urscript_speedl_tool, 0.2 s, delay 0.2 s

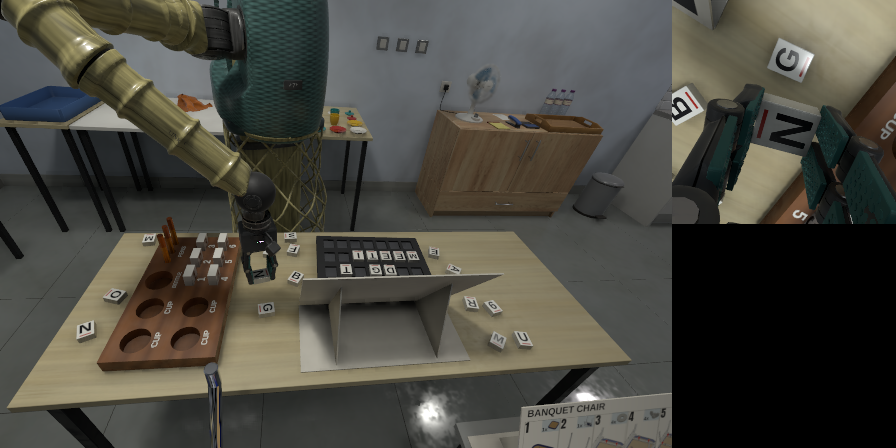R -144 584 570, -1 100 -1, -93 -1 -38, 41. Base. Camera 705, 5 59 80, 100 -9 0

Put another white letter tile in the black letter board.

speedl(in_tool([0.000, -0.278, 0.025, 0.02, -0.03, -1.18]), a=5)
rq_move(184)
set_base([0.000, 0.000, 0.00])
